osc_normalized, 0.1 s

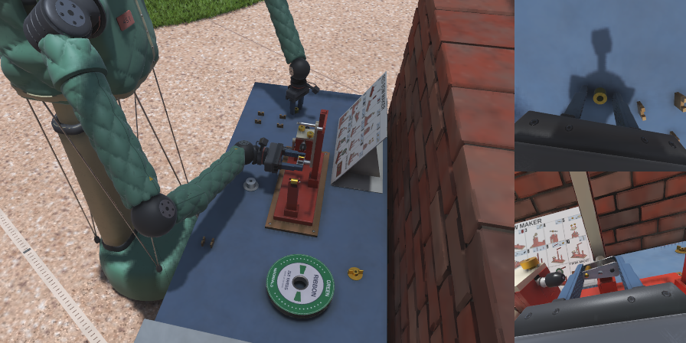R 720 -47 134, 100 -1 0, -1 -100 0, 55. L 641 425 14, 0 0 -100, -50 -86 0, 44. Base. Camera 800 -1126 1131, -15 70 -70, 98 22 0

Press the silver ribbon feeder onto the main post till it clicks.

[0.000, 0.000, 0.000, 0.000, 0.000, 0.000, -0.20, 0.001, 0.003, 0.001, -0.003, 0.003, 0.000, 0.93, 0.000, 0.000, 0.000]
